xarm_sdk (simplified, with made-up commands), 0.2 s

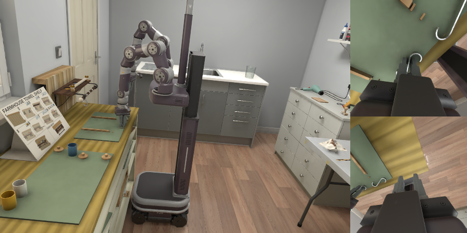R 333 -243 177, 9 -1 -100, -23 -97 -1, 27. L 321 90 22, 0 0 -100, -90 -43 0, 13. Base. Camera 35 1681 739, -4 -93 -37, -99 1 10
right.set_servo_cartesian([333.3, -242.9, 177.0, -179.5, -5.1, -13.4])
right.set_gripper_position(244)
left.set_servo_cartesian([321.2, 90.0, 22.3, -180.0, -0.2, -64.6])
left.set_gripper_position(121)
base.move(0.0, 0.0, 0.0)

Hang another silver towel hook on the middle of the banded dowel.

right.set_servo_cartesian([339.0, -213.8, 171.9, -178.5, -13.7, -10.1])
left.set_servo_cartesian([320.9, 89.9, 21.7, -180.0, -0.2, -64.6])
left.set_gripper_position(4)
base.move(-0.1, 0.0, 0.0)
